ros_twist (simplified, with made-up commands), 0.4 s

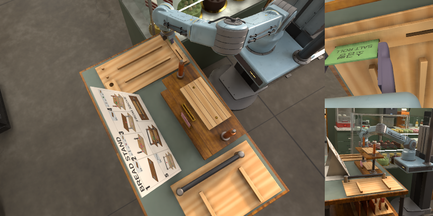R 476 -228 51, -20 0 -98, -2 100 0, 72. Base. Camera 798 332 853, -11 -30 -95, -87 48 -5

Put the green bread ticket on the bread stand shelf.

twist: {linear: {x: -0.001, y: -0.004, z: 0.000}, angular: {x: 0.00, y: 0.00, z: 0.00}}
gripper: {position: 0.065}
cmd_vel: {linear: {x: 0.000, y: 0.000}, angular: {z: 0.000}}
